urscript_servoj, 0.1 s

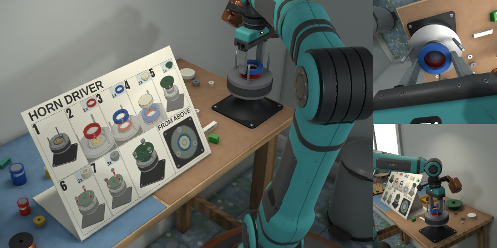R joints 31 -23 121 0 82 -40, 372 -188 147, 0 0 -100, -16 99 0, 67. Base. Camera -501 712 818, 65 -50 -58, -61 -79 0
servoj([0.5420, -0.3938, 2.1105, -0.0009, 1.4258, -0.7040])
rq_move(101)
set_base([0.000, 0.000, 0.0000])

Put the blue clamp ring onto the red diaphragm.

servoj([0.5405, -0.3935, 2.1157, -0.0008, 1.4204, -0.7024])
rq_move(125)
set_base([0.000, 0.000, 0.0001])
